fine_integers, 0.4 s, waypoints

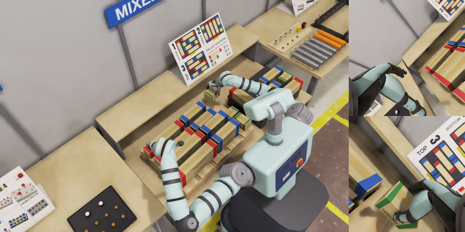R 646 -215 213, 0 0 -100, 100 3 0, 50, tips 13 10 105, 17 72 106, 3 73 105. L 397 400 495, 0 0 -100, -100 0 0, 81, tips 13 10 103, 18 -89 104, 3 -90 105. Base. Camera -234 722 1674, 50 -35 -80, -67 -74 -9
64618,-21463,21302,-21844,-22574,-67,5027,1331,971,10468,1726,7246,10560,296,7269,10529,39655,39992,49493,22222,-22202,-26,8060,1270,1033,10331,1783,-8905,10425,340,-8955,10524,0,0,0

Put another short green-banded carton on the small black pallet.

57015,-34876,25175,-22229,-22232,31,3567,1638,5208,9002,1679,4255,9962,343,5601,10147,39629,39878,49543,22231,-22208,-41,8060,1268,1032,10331,1784,-8905,10425,340,-8955,10524,-1,-1,2
